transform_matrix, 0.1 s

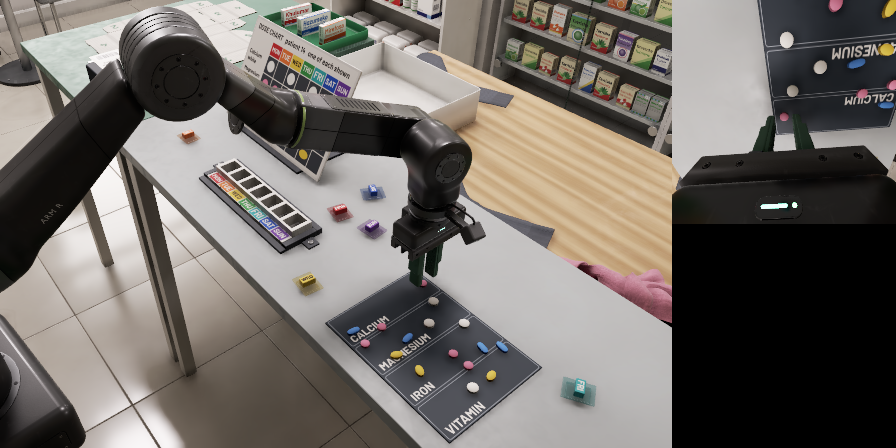R 682 -305 30, 0 0 -100, -99 10 0, 24. Base. Camera 80 -722 729, 54 55 -64, 71 -70 -1
matrix: -0.103 -0.995 0.002 0.682 -0.995 0.103 -0.002 -0.305 0.002 -0.002 -1.000 0.030; gripper: 0.024
base: 0.000 0.000 0.000

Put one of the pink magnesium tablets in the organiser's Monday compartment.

matrix: -0.103 -0.995 0.003 0.682 -0.995 0.103 -0.003 -0.305 0.002 -0.003 -1.000 0.020
